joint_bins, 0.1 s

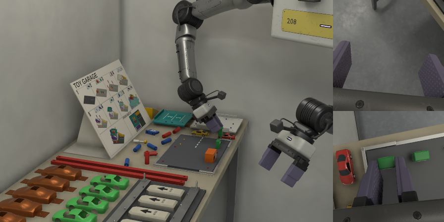R joints 0 74 -65 111 93 -42 -108, 132 -328 73, -31 54 -78, 87 50 0, 21. L joints -1 6 -6 116 13 -80 -11, 465 198 181, 54 -19 -82, -34 -94 0, 94. Torso joints 582. Base. Camera 1451 893 724, -62 -72 -31, -76 65 2

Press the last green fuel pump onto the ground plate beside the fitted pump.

128 126 127 125 128 129 126 0 128 128 128 128 128 128 128 255 128 128 128 128
